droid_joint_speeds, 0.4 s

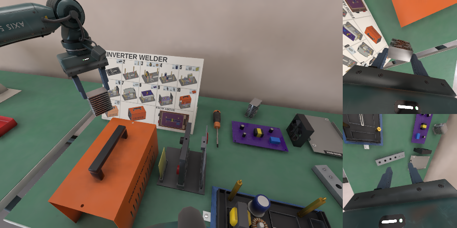R joints 111 106 -78 134 -84 96 -75, 306 -412 1070, 41 -1 -91, 89 22 40, 43. L joints 111 48 -103 84 -76 93 -98, 516 290 1029, 0 -1 -100, -74 67 -1, 62. Torso joints 362. Base. Head 6 41. Camera 114 9 1299, 75 8 -65, 10 -99 0

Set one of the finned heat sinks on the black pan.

[0.00, 0.00, 0.00, 0.00, 0.00, 0.00, 0.00, 0.60, 0.06, -0.12, 0.10, 0.04, 0.07, 0.11, -0.07, 0.53, 0.000, 0.000, 0.000, 0.000, 0.00, 0.00]
